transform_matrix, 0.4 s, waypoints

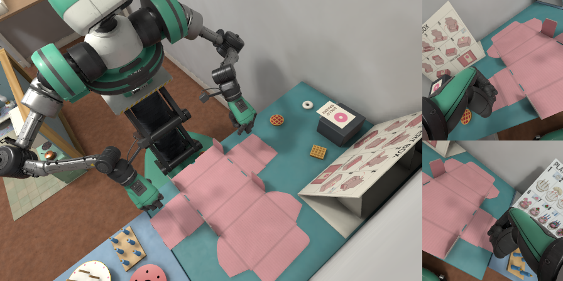R 478 -189 857, -9 12 -99, 99 6 -8, 0, tips 21 44 80, 18 48 125, 6 43 74, -10 40 66, -22 39 60. L 463 171 857, -7 -12 -99, -100 -3 7, 0, tips 21 -44 80, 17 -48 125, 6 -44 74, -10 -40 66, -22 -38 59. Camera 921 -145 1633, -53 23 -82, 60 78 -17
right matrix: -0.052 0.995 -0.088 0.478 0.991 0.062 0.115 -0.189 0.120 -0.081 -0.989 0.857; gripper: 0.000; thumb: 0.021 0.044 0.080; index: 0.018 0.048 0.125; middle: 0.006 0.043 0.074; ring: -0.010 0.040 0.066; little: -0.022 0.039 0.060
left matrix: 0.036 -0.997 -0.068 0.463 -0.992 -0.027 -0.125 0.171 0.122 0.072 -0.990 0.857; gripper: 0.000; thumb: 0.021 -0.044 0.080; index: 0.017 -0.048 0.125; middle: 0.006 -0.044 0.074; ring: -0.010 -0.040 0.066; little: -0.022 -0.038 0.059

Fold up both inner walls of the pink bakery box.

right matrix: -0.046 0.999 -0.003 0.536 0.988 0.045 -0.148 -0.268 -0.148 -0.010 -0.989 0.822; thumb: 0.021 0.044 0.081; middle: 0.006 0.043 0.075; ring: -0.010 0.041 0.066
left matrix: 0.046 -0.999 -0.005 0.513 -0.988 -0.046 0.146 0.256 -0.146 -0.001 -0.989 0.822; middle: 0.006 -0.044 0.075; ring: -0.010 -0.040 0.067
